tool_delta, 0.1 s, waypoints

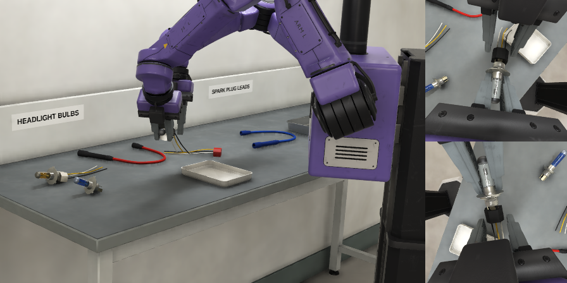R -88 408 1707, -4 97 -26, -99 0 13, 40. L -99 401 1631, 7 84 54, 99 0 -14, 19. Base. Camera 557, 1 25 97, 100 -4 0

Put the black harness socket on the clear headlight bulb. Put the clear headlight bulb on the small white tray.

R490501500500499500500 L501500500500500500481 B500500500
